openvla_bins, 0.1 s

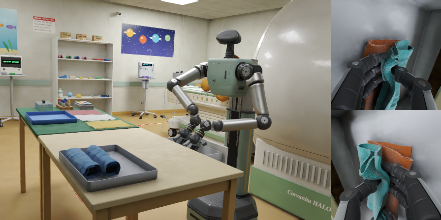R 67 252 1941, -60 76 -25, 60 63 49, 6, tips 0 -15 145, 23 0 146, 0 8 149, -23 3 146. L 121 278 1805, -60 77 -24, -61 -62 -49, 7, tips 0 15 146, 23 -4 146, 0 -9 148, -23 -4 147. Base. Camera 1233, 5 -99 -15

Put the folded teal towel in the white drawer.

128 126 128 130 128 125 43 128 123 129 128 130 128 128 132 128 128 132 128 129 127 129 129 129 125 44 128 134 129 128 125 128 128 123 128 128 126 127 128 128 128
